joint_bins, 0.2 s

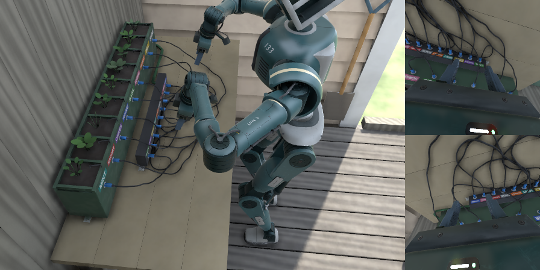R joints 61 51 -58 133 -115 103 -110, 390 -187 1026, 31 0 -95, -2 100 -1, 60. L joints 93 55 -94 130 -108 80 -102, 411 177 1022, 33 -5 -94, -2 100 -6, 60. Torso joints 448. Base. Camera 213 1029 1961, 9 -64 -76, -99 -12 -1

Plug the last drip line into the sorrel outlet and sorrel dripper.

128 128 128 128 128 128 128 138 131 144 128 140 130 135 122 138 128 128 128 128
